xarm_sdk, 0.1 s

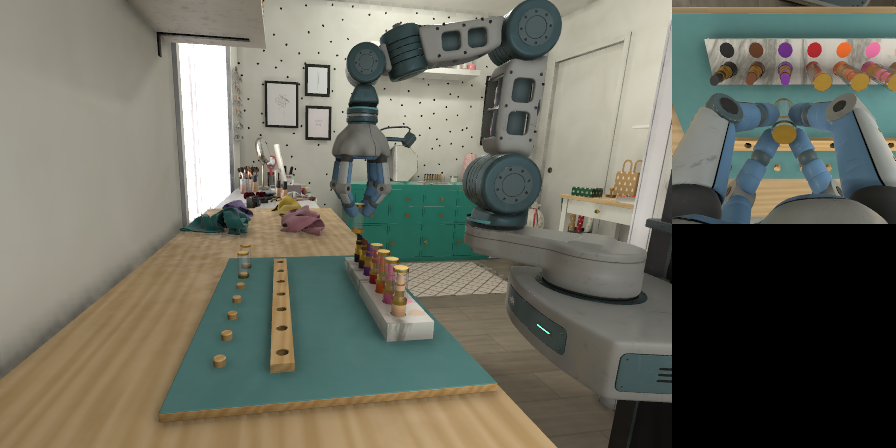R 456 -96 179, 1 0 -100, 54 84 1, 18, tips 0 -19 157, 20 0 157, 0 18 157, -18 0 157. Base. Camera 466 597 282, 5 -98 -20, -100 -5 2
arm.set_servo_cartesian([456.5, -96.4, 179.2, 179.6, 0.4, 147.1])
arm.set_gripper_position(97)
arm.move_thumb(0.0, -19.5, 156.8)
arm.move_index(19.8, 0.0, 156.8)
arm.move_middle(0.0, 17.9, 157.2)
arm.move_ring(-17.7, 0.0, 156.7)
base.move(0.0, 0.0, 0.0)

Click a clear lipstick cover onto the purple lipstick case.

arm.set_servo_cartesian([432.2, -100.0, 174.1, 179.9, -0.1, 147.2])
arm.set_gripper_position(20)
arm.move_thumb(0.0, -8.4, 151.7)
arm.move_index(2.9, 0.0, 148.6)
arm.move_middle(0.0, 0.2, 147.9)
arm.move_ring(-1.0, 0.0, 147.7)
base.move(0.1, 0.0, 0.0)
